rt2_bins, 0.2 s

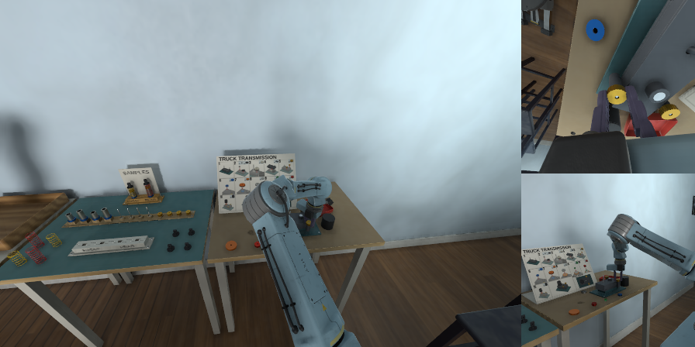R 605 -117 876, 0 0 -100, 81 59 0, 23. Camera 30 174 1489, 86 -10 -51, -11 -99 0

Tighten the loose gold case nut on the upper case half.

0 128 128 128 128 128 128 255
